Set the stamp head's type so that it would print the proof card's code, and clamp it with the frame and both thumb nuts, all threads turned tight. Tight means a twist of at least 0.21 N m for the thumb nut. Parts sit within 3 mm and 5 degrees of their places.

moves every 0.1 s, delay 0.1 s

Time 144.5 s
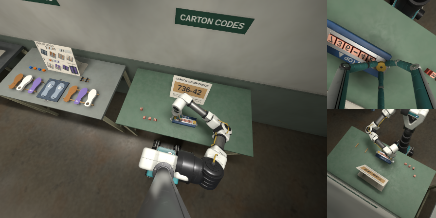C568 R523765336500600500402500521023t500482699i515508699m484507699e599710293

R499496500500444499500t500499500i502500500m499501500
R499497499500431499500t500498500i502500500m499501500
R499499499500426499500t500498500i502500500m498502500
R499499499499425500500t500497500i503502500m497502500
R499499499499424500500i502501500
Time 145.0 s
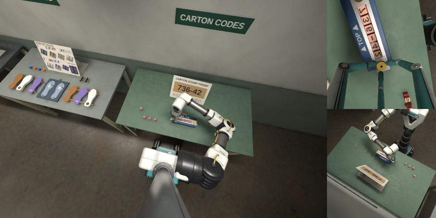C568 R523765336501600501418501443029t500478699i518510699m482509699e602703296

R499499499499424500500i502501500m498502500
R499499499500424500500t500499500i501501500
R499499499500424500500t500498500m499502500
R499499499500423500500i501501500
R499499500500423500500
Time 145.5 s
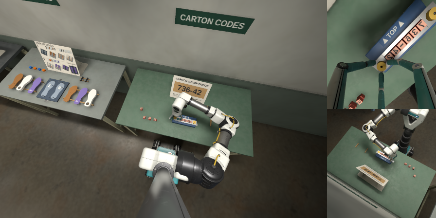C568 R523765336500600500510500400035t500476699i521512699m479512699e604694300

R499499499499424500500
R499499499499424500500
R499499499500424500500
R499499499500424500500
R499499500500424500500
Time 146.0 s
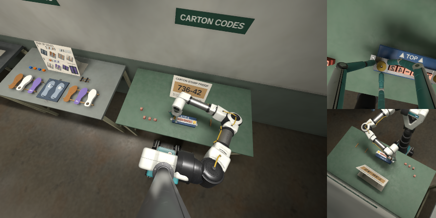C568 R523765336500600500592500461037t500475699i522512699m479512699e605687303

R499498500500424500500
R498499499499423500500
R499499499499423500500
R499499499499424500500
R499499499500424500500
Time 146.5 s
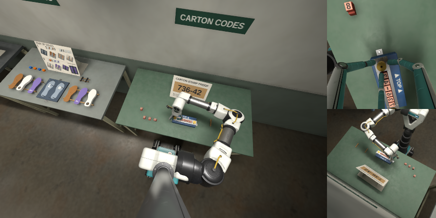C568 R523765336500600500578500562037t500475699i522512699m479512699e605680305

R499499500500424500500
R499499499500424500500
R499499499500424500500
R499499500500424500500
R499499499499427500500
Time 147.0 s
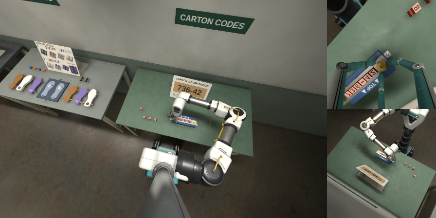C568 R523765336500600500483500599037t500475699i522512699m479512699e605674307

R498499500500447500500
R499499499
R499499500500489500500
hold
hold
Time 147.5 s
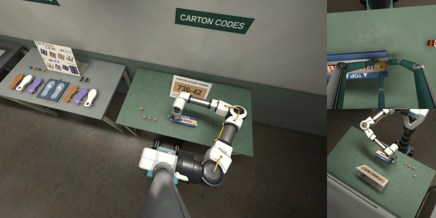C568 R523765336500600500433500574037t500475699i522512699m479512699e605671308

hold
R499500499t500504500i496498500m504498500
R499501499
R499502499i496498500m504498500
R499503499500501499500t500503500i496498500m504498500
R499502499500508499500t500503500i496498500
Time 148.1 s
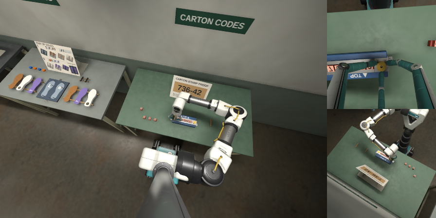C568 R523765336500600500432500574029t500479699i518510699m482510699e605672308

R499501499500518500500t500503500
R499500499500537500500t500501500i497498499m503498499
R499499499501555500500t500506498i491495496m510494496e503506496
R499499499501568499500t500511496i484492494m516490494
R499499499501573499500t500513496i482492494m517489494
